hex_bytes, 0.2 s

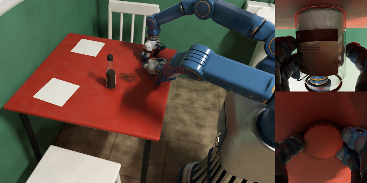R 116 801 1207, 0 100 0, -72 0 -70, 45, tips 0 -33 115, 16 35 117, -16 34 117. L 126 766 1080, -18 41 90, -98 0 -20, 62, tips 0 44 116, 15 -41 117, -15 -40 117. Camera 1558, 3 67 75, 100 -5 0

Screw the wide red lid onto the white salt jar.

800800800800800800BC08007E980E8008008008077EF80080080080080080080098480081F7F48007EA8018007DA80E
